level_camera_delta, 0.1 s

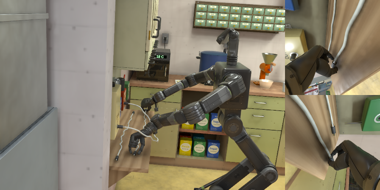R 74 777 2480, 5 73 68, -100 0 8, 5, tips 15 33 124, 16 60 126, 7 45 62, -10 43 56, -22 42 51. L 5 780 1693, -11 73 -67, 99 0 -17, 16, tips 15 -25 124, 15 -69 125, 7 -44 74, -10 -40 65, -21 -39 60. Base. Camera 794, 2 25 97, 100 -6 0

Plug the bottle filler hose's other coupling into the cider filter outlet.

R500500500500500500495t501515495i502486495m500500500r500500500l500500500 L500503499500500500499i500501500m500500500r500500500l500499500 B500500500
